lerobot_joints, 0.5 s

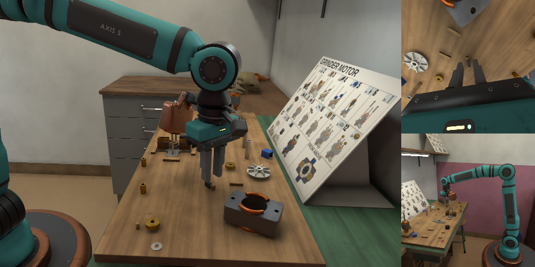R joints -2 6 101 0 73 -143, 708 21 59, -1 0 -100, -58 -81 0, 22. Camera 807 -484 357, -22 90 -38, 97 25 2
{"j1.pos": -1.8, "j2.pos": 6.2, "j3.pos": 101.2, "j4.pos": 0.3, "j5.pos": 72.7, "j6.pos": -142.6, "grip.pos": 20}

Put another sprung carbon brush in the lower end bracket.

{"j1.pos": -1.9, "j2.pos": 6.6, "j3.pos": 102.5, "j4.pos": 0.3, "j5.pos": 71.0, "j6.pos": -142.9, "grip.pos": 20}
